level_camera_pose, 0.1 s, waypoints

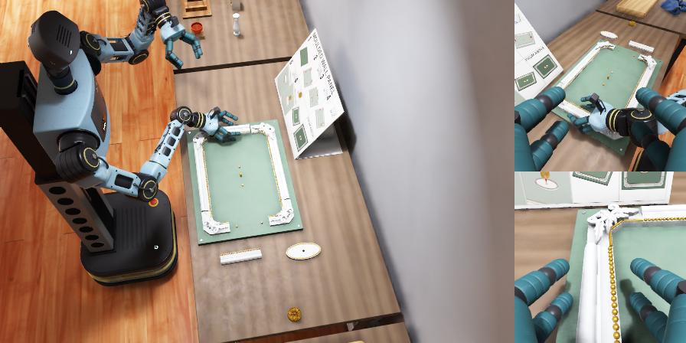R -82 1435 1084, 85 51 15, 16 2 -99, 55, tips 19 -36 131, 19 35 131, -19 37 131, -19 -36 131. L -227 1138 1157, 54 53 -66, -77 0 -64, 63, tips 19 40 131, 19 -39 131, -19 -39 131, -19 39 131. Base. Camera 1486, 1 85 53, 100 -1 0
R480859521585551515516502401055t500500500i500500500m500500500r500500500 L443785539554553434423500436063t500500500i500500500m500500500r500500500 B500500500

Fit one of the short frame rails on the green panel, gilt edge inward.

R479858521584552515516502401055i500501500r500499500 L443785539555553435424500435063r500501500
